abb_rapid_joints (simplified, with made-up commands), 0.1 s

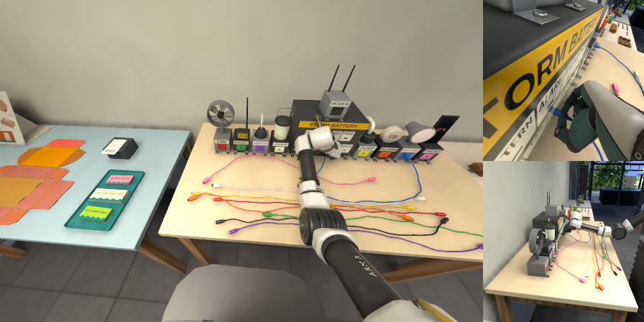R joints 46 1 58 -33 -75 91, 671 -337 40, 40 6 -91, 14 -99 -1, 0, tips 18 35 107, 18 57 110, 7 45 62, -10 44 56, -22 42 50. Torso joints 333. Base. Camera 93 2 583, 67 6 -74, 8 -100 -1
MoveAbsJ [45.5,1.4,58.4,-33.0,-75.1,90.5], v10, fine, tool0;
g_MoveTo 0.5;
Set_thumb [18.4,35.3,106.6];
Set_index [18.2,56.8,109.7];
Set_middle [6.5,44.8,62.3];
Set_ring [-10.4,43.6,56.2];
Set_little [-21.8,41.8,50.3];
Set_torso [332.7];
Set_base [0.0,0.0,0.0];

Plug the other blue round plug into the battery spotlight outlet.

MoveAbsJ [46.0,1.1,57.8,-33.1,-74.5,90.5], v60, fine, tool0;
g_MoveTo 0.0;
Set_thumb [20.9,53.3,95.6];
Set_index [23.2,36.6,94.6];
Set_middle [6.5,45.4,61.7];
Set_ring [-10.5,43.7,56.2];
Set_little [-21.4,41.8,50.3];
Set_base [0.1,0.2,0.0];
